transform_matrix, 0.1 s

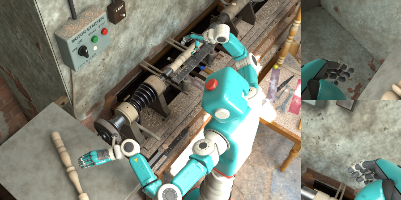R 377 -202 312, 24 54 -81, 97 -13 20, 50, tips 10 1 82, 14 60 83, 3 61 83, -8 61 81, -18 62 71. L 341 437 295, 49 45 -75, -37 -67 -65, 48, tips 10 -2 82, 14 -60 83, 2 -60 83, -8 -60 80, -18 -60 72. Camera -184 698 1409, 38 -44 -81, -77 -63 -2
right matrix: -0.008 0.971 0.238 0.377 0.833 -0.125 0.538 -0.202 0.553 0.202 -0.808 0.312; gripper: 0.050; thumb: 0.010 0.001 0.082; index: 0.014 0.060 0.083; middle: 0.003 0.061 0.083; ring: -0.008 0.061 0.081; little: -0.018 0.062 0.071
left matrix: 0.792 -0.368 0.487 0.341 -0.589 -0.669 0.453 0.437 0.158 -0.646 -0.747 0.295; gripper: 0.048; thumb: 0.010 -0.002 0.082; index: 0.014 -0.060 0.083; middle: 0.002 -0.060 0.083; ring: -0.008 -0.060 0.080; little: -0.018 -0.060 0.072

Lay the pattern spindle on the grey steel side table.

right matrix: -0.008 0.971 0.238 0.377 0.833 -0.125 0.539 -0.202 0.553 0.202 -0.808 0.312; little: -0.018 0.063 0.071
left matrix: 0.791 -0.367 0.489 0.339 -0.591 -0.666 0.455 0.436 0.159 -0.649 -0.744 0.296; gripper: 0.049; index: 0.014 -0.060 0.082; little: -0.019 -0.060 0.072
